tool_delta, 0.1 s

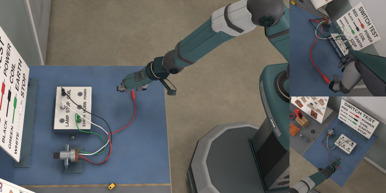R 37 1372 815, -11 97 19, -98 -7 -18, 15, tips 17 25 106, 17 68 107, 6 44 74. Camera 2285, 5 87 50, 100 -6 0

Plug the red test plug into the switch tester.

R508485525505495489501t500500500i499501500m500500500
